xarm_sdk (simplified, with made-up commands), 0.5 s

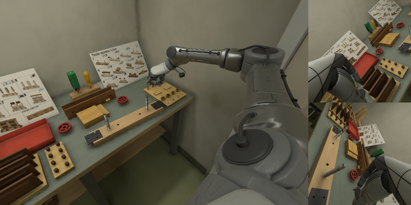R 675 -540 993, 33 -11 -94, 53 85 8, 0, tips 18 38 122, 19 61 124, 7 47 74, -11 45 66. L 575 239 1117, 0 0 -100, -94 34 0, 8, tips 17 -33 123, 18 -68 123, 6 -47 80, -11 -43 71. Base. Head -41 40. Camera 119 -56 1478, 58 -50 -65, -65 -76 0
right.set_servo_cartesian([674.6, -540.3, 993.5, 174.9, 19.7, 146.3])
right.set_gripper_position(0)
right.move_thumb(17.6, 38.2, 122.2)
right.move_index(18.9, 61.4, 123.7)
right.move_middle(7.2, 46.9, 73.5)
right.move_ring(-10.6, 44.5, 65.9)
left.set_servo_cartesian([574.7, 239.2, 1117.3, 179.9, 0.0, -110.1])
left.set_gripper_position(67)
left.move_thumb(16.8, -33.2, 122.7)
left.move_index(18.1, -68.5, 123.5)
left.move_middle(6.4, -46.6, 79.8)
left.move_ring(-10.7, -43.4, 71.3)
base.move(0.0, 0.0, 0.0)
head.move(-40.7, 40.1)

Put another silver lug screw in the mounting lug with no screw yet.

right.set_servo_cartesian([675.5, -538.7, 897.3, 175.0, 19.7, 147.0])
right.move_thumb(17.7, 40.6, 121.6)
right.move_index(19.2, 58.7, 122.5)
right.move_middle(7.1, 46.9, 73.4)
right.move_ring(-10.6, 44.6, 65.9)
left.set_servo_cartesian([575.0, 238.4, 1117.3, 179.9, -0.1, -110.1])
left.set_gripper_position(69)
left.move_thumb(16.6, -33.1, 122.7)
left.move_index(17.8, -68.1, 123.3)
left.move_middle(6.2, -46.7, 80.1)
left.move_ring(-10.7, -43.4, 71.4)
head.move(-40.6, 40.2)
